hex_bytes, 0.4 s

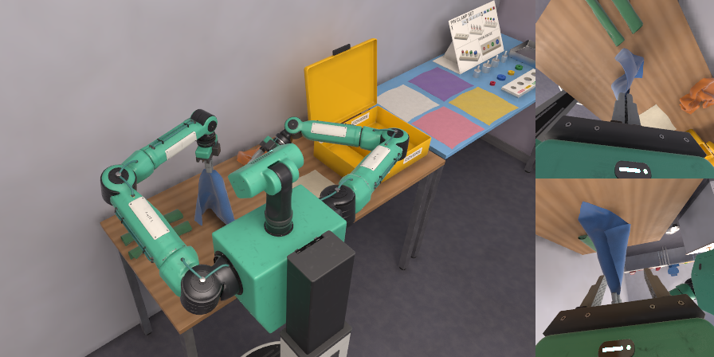R -56 1271 1456, -68 50 -53, 61 0 -79, 69. L -226 1218 1397, 1 100 1, 22 -1 98, 2. Base. Camera 1519, -1 67 74, 100 1 0

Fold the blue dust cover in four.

8008008008008008005EC80270C5B87F77FB542FFF800800800
